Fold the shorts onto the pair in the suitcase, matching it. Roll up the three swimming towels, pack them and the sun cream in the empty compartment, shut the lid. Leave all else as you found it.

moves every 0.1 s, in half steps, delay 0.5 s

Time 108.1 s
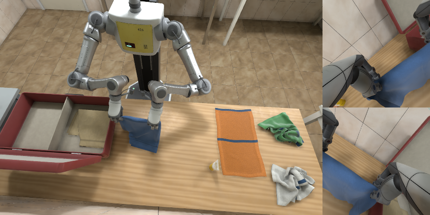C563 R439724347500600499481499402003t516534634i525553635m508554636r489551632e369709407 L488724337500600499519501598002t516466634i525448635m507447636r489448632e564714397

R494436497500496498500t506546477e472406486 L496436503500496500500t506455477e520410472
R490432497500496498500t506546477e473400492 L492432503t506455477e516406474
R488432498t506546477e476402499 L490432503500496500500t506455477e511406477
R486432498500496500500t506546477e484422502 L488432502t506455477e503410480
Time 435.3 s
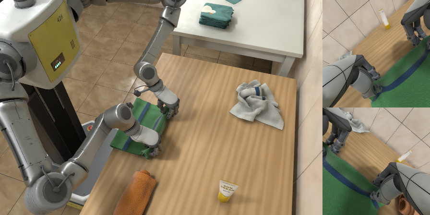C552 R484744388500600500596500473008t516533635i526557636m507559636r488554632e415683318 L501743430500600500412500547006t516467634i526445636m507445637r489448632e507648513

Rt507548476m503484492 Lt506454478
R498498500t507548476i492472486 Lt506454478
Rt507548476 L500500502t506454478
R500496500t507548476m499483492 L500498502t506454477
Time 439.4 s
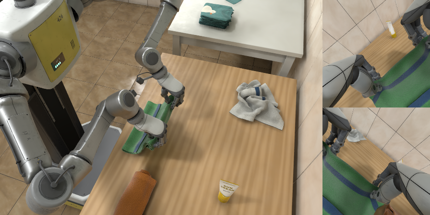C552 R490722386500600499597500474006t516534635i526556636m501557636r488552631e422670314 L506722428500600499411501545005t516466634i526446636m507445637r489447632e508631515

R535442490t507548476 L535442490t506455478
R537444487498498498500t507548476 L537446489499498496500t506455478
R541448487498498498500t507548476 L539448489t506455478
R545446486499498496500t507548476e517462506 L541446487t506455478
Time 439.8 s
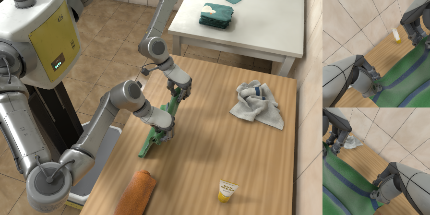C552 R497708384502600499597498475006t516534635i526556636m501557637r488552632e425661313 L513708426502600499411502545005t516466634i526446636m507445637r489447632e506619516

R545446486t507548476 L545446486498498498500t506455478
R546448484t507548476 L547448486498498496500t506455478
R550452484499498496500t507548476 L551450486t506455478
R554456483t507548476 L552456483t506455478e496480480
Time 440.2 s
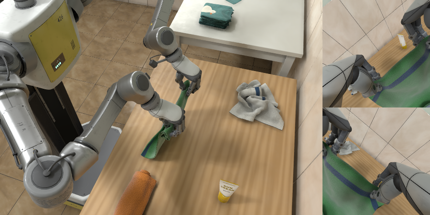C552 R506696381503600498597497476006t516534635i526556636m501557637r488552632e428652313 L521696423503600498410504544005t516466634i526446636m507445637r489447632e504609517

R554464483t507548476 L554464483499498496500t506455478e497484478
R554474481499500496500t507548476 L554474483t506455478e501496476
R556482481t507548475 L554484483498500496500t506455478e505506475
R558490481499500494500t507548475 L556490481497500494500t506455478e507512473
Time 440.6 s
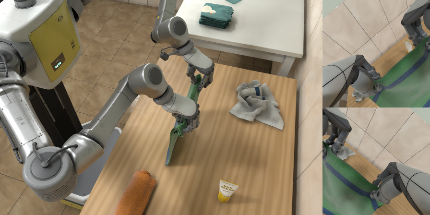C552 R517685377504600499597495477006t516534635i526556636m501557637r488552632e432644314 L532685420505600497410505543005t516466634i526446636m507445637r489447632e502603517

R558494481497500494500t507548475 L558492483t506455478e508516471
R552496483t507548476 L552494483498500496500t506455478e508516471
R545496486499500496500t507547476 L545496486498500496500t506455478
R533498490t507547476 L531498492t506455478
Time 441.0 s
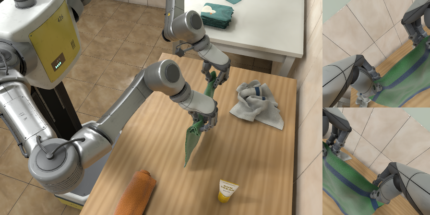C552 R529678373506600498597494478006t516534635i526556636m501557637r488552632e436640317 L544678416506600497410506542005t516466634i526446636m507444637r489447632e501599513

R521498493499500496500t507548476 L522498495t506455478
R510498497t507548476 L510498497t506455478
Rt507547476 Lt506455478
Rt507547476 Lt506455478
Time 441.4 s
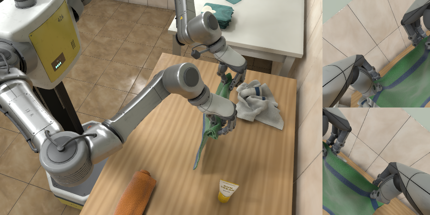C552 R541677369508600497597492478006t516534635i526556636m501557637r488552632e441639321 L556677412508600496410509542005t516466634i526445636m507444638r489447632e503601507

Rt507547476 L498498502500498498500t506455478
Rt507547476 L498498502t506455478
Rt507547476 Lt506455478
Rt507547476 Lt506455478
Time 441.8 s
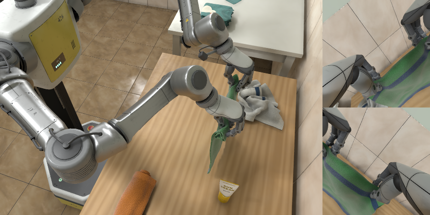C552 R547677367510600498597490477006t516535635i526556636m501557637r488552632e443640324 L561677410509600496410510542005t516466634i526445636m507444638r489447632e503602505

Rt507547476 Lt506455478
Rt507547476 Lt506455478
Rt507547476 Lt506455478
Rt507547476 Lt506455478
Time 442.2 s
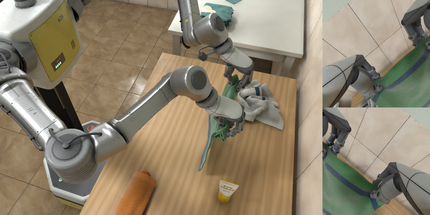C552 R547677367510599497597490477006t516534635i526556636m501557637r488552632e443640324 L562677410509599496410510542005t516466634i526445636m507444638r489447632e503602504

Rt507547476 Lt506455478
Rt507547476 Lt506455478
Rt507547476 Lt506455478
Rt507547476 Lt506455478
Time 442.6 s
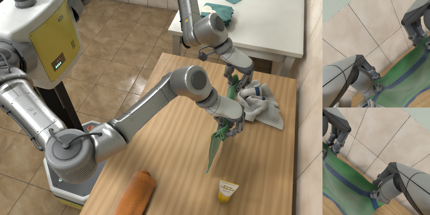C552 R547677367510599497597490477006t516534635i526556636m501557637r488552632e443640324 L562677410509599496410510542005t516466634i526445636m507444638r489447632e503602504

Rt507547476 Lt506455478
Rt507547476 Lt506455478
Rt507547476 Lt506455478
Rt507547476 Lt506455478
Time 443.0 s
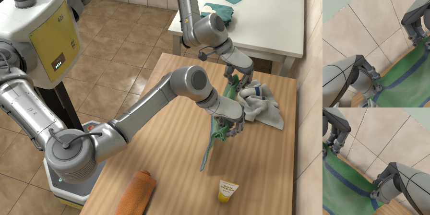C552 R547677367510599498597490477006t516534635i526556636m501557637r488552632e443640324 L562677410509599496410510542005t516466634i526445636m507444638r489447632e503602504

Rt507547476 Lt506455478
Rt507547476 Lt506455478
Rt507547476 Lt506455478
Rt507547476 Lt506455478
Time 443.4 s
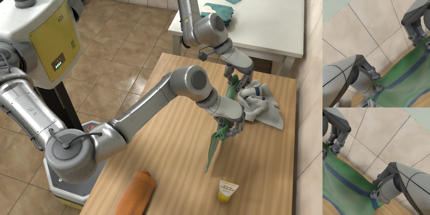C552 R547677367510599497597490477006t516534635i526556636m501557637r488552632e443640324 L562677410509599496410510542005t516466634i526445636m507444638r489447632e503602504

Rt507547476 Lt506455478
Rt507547476 Lt506455478
Rt507547476 Lt506455478
Rt507547476 Lt506455478
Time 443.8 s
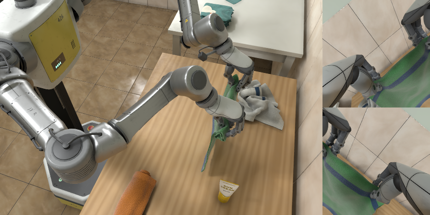C552 R547677367510599497597490477006t516534635i526556636m501557637r488552632e443640324 L562677410509599496410510542005t516466634i526445636m507444638r489447632e503602504

Rt507547476 Lt506455478
R504504499t507547476 L504504499t506455478
R510512497t507547476 L510512497t506455478
R512520497t507547476 L512520497t506455478
